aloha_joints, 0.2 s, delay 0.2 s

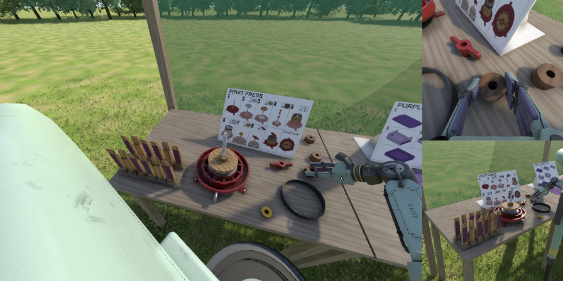R joints 64 77 -84 78 -63 74 -69, 811 -84 792, 16 69 -71, 97 -23 0, 47. Torso joints 617. Base. Camera 220 51 1351, 56 45 -69, 62 -78 0
[1.114, 1.343, -1.469, 1.357, -1.097, 1.291, -1.201, 0.40, 0.617, 0.000, 0.000, 0.000]

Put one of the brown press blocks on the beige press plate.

[1.158, 1.435, -1.433, 1.542, -1.040, 1.284, -1.053, 0.37, 0.618, 0.000, 0.000, 0.000]
